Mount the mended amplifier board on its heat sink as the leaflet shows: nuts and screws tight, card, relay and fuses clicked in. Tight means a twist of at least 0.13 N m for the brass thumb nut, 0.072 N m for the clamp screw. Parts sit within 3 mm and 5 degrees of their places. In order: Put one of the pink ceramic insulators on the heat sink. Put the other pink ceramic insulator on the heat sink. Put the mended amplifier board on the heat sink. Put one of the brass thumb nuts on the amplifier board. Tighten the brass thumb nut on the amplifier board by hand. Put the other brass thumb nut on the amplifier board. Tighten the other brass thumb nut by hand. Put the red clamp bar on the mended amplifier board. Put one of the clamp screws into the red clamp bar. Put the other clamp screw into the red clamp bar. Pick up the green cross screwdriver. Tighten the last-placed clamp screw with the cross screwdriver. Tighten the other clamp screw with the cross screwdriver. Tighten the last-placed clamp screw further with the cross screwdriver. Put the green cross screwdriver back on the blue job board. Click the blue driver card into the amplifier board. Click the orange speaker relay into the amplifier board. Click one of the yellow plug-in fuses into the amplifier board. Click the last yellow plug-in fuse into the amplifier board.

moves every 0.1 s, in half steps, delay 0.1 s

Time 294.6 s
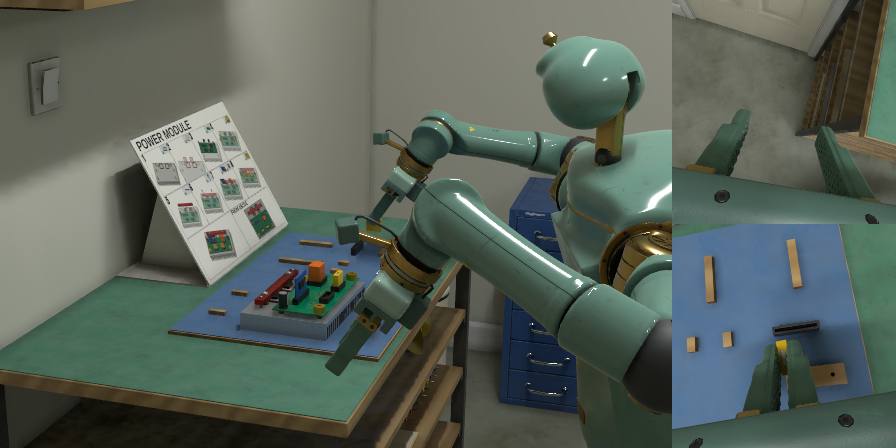C517 R516657771445583508513499599008e616624776 L503635554447584512523501597060e584612502

R472490387498448499500
R473490385497448501500
R475490386497448501500
R475488386499446502500
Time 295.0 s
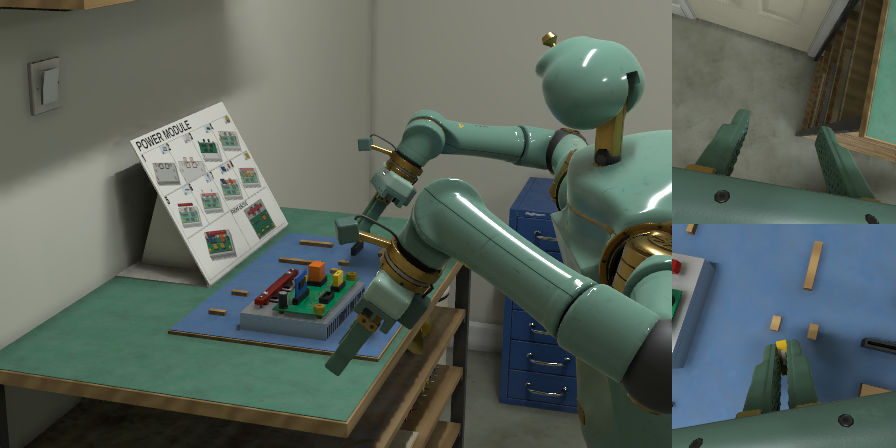C517 R510655744447583484471500596008e606620777 L503635554447584512523501597060e584612502

R475488386500448500500
R475488386498448499500
R477490387498448499500e422462488
R477490387497448501500e419458483
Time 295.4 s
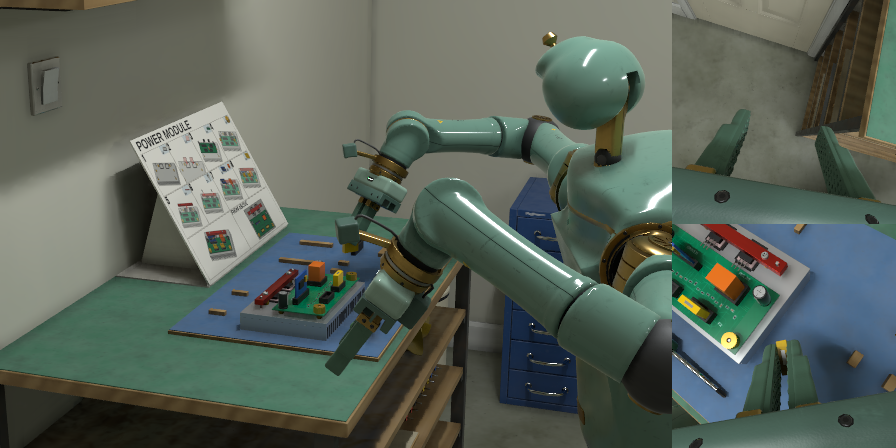C517 R505653723456584468441500581008e590613776 L503635554447584512523501597060e584612502

R478488389499448502500
R478488389500448500500
R478490391498450499500
R481496399497454501500
